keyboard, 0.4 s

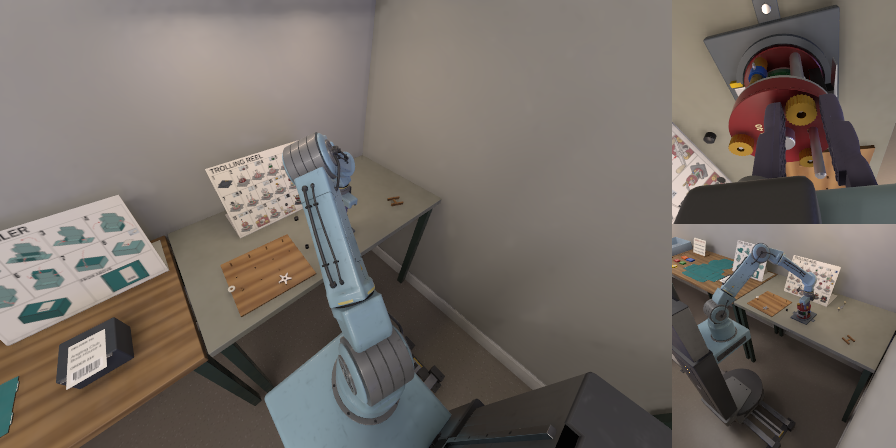R 18 595 704, 0 100 0, 62 0 -78, 25. Base. Camera 1512, 0 70 71, 100 0 0

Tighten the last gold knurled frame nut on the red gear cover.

> a4 s9 q49
